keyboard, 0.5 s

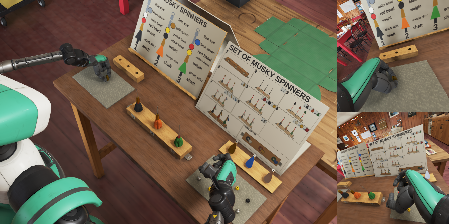R 135 1026 581, -47 58 67, 81 -1 58, 11, tips 18 28 106, 18 65 107, 6 43 74, -10 40 66, -22 39 60. L -254 1161 1062, 26 95 -16, -52 -1 -86, 2, tips 15 -34 124, 16 -59 125, 7 -44 68, -10 -40 61, -21 -40 55. Base. Camera 1181, 0 80 60, 100 -1 0

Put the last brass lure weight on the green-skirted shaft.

R> x1 L> d1 r37 x2 middle 0 0 -3 ring 0 -1 -2 little 0 -1 -2
